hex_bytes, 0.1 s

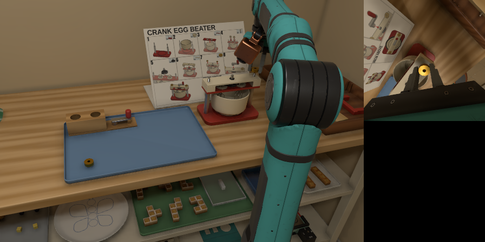R 279 485 1050, 0 100 0, 93 0 -38, 27. Camera 662, 2 57 82, 100 -3 0

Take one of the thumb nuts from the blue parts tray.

7FD80481A800800800DDC
